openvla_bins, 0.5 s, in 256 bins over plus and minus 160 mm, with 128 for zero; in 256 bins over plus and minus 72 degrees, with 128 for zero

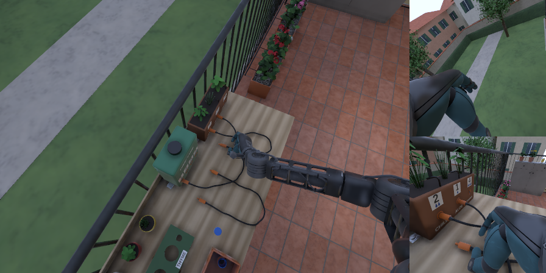R 112 39 879, -46 21 86, 34 -86 39, 15, tips 17 26 106, 17 68 108, 7 43 74, -10 40 66. L -446 -115 198, 0 41 91, 33 86 -38, 96, tips 15 12 123, 21 -106 124, 4 -106 125, -13 -107 122. Base. Head -19 66. Camera 850, 0 -41 -91

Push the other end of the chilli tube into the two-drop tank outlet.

110 131 151 128 128 129 42 128 128 128 128 128 128 128 128 128 128 128 128 128 128 128 128 128 128 255 128 128 128 128 128 128 128 128 128 128 128 128 128 128 128 128 128
